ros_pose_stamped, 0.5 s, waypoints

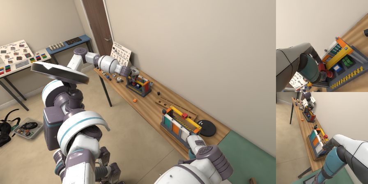R 430 -569 344, 0 0 -100, 71 70 0, 119, tips 21 -14 152, 30 130 154, 6 130 154. L 706 301 169, 4 38 -92, -98 -17 -11, 12, tips 21 -37 153, 23 -83 154, 9 -56 78. Camera 105 -689 1065, 39 62 -68, 78 -61 -11
right_pose: {position: {x: 0.4302, y: -0.5686, z: 0.3443}, orientation: {x: 0.384, y: 0.923, z: 0.000, w: 0.001}}
right_gripper: {position: 0.1190}
right_thumb: {thumb_x: 0.0214, thumb_y: -0.0137, thumb_z: 0.1519}
right_index: {index_x: 0.0299, index_y: 0.1297, index_z: 0.1536}
right_middle: {middle_x: 0.0058, middle_y: 0.1303, middle_z: 0.1545}
left_pose: {position: {x: 0.7056, y: 0.3011, z: 0.1691}, orientation: {x: -0.756, y: 0.625, z: 0.108, w: 0.164}}
left_gripper: {position: 0.0119}
left_thumb: {thumb_x: 0.0208, thumb_y: -0.0374, thumb_z: 0.1528}
left_index: {index_x: 0.0228, index_y: -0.0830, index_z: 0.1541}
left_middle: {middle_x: 0.0090, middle_y: -0.0563, middle_z: 0.0783}

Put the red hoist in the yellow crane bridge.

right_pose: {position: {x: 0.4303, y: -0.5681, z: 0.3438}, orientation: {x: 0.384, y: 0.923, z: 0.000, w: 0.001}}
right_thumb: {thumb_x: 0.0212, thumb_y: -0.0135, thumb_z: 0.1519}
right_index: {index_x: 0.0300, index_y: 0.1295, index_z: 0.1536}
right_middle: {middle_x: 0.0057, middle_y: 0.1302, middle_z: 0.1545}
left_pose: {position: {x: 0.7064, y: 0.3019, z: 0.1675}, orientation: {x: -0.754, y: 0.625, z: 0.112, w: 0.168}}
left_gripper: {position: 0.0000}
left_thumb: {thumb_x: 0.0224, thumb_y: -0.0443, thumb_z: 0.1512}
left_index: {index_x: 0.0239, index_y: -0.0751, index_z: 0.1524}
left_middle: {middle_x: 0.0091, middle_y: -0.0563, middle_z: 0.0782}
